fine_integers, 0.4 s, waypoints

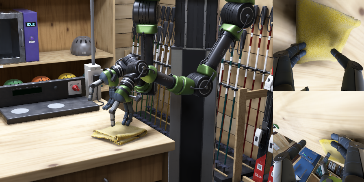R 527 -311 1006, 56 -25 -79, -54 62 -57, 66, tips 0 -42 145, 12 41 146, -12 41 146. L 582 -199 946, 21 -8 -97, 91 -36 22, 66, tips 0 42 145, 12 -40 146, -12 -41 147. Camera 2268 363 1561, -93 -27 -26, -28 96 0
52693,-31102,100637,-10138,24121,-6480,6585,0,-4230,14505,1152,4062,14619,-1151,4067,14639,58249,-19866,94562,24398,16576,1915,6555,0,4201,14535,1151,-4048,14638,-1152,-4080,14676

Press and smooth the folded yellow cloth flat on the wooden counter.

52640,-31086,100646,-10216,24082,-6489,6656,0,-4258,14506,1151,4100,14621,-1152,4135,14634,57753,-19596,94362,24419,16595,1907,6579,0,4229,14536,1151,-4086,14640,-1152,-4064,14672
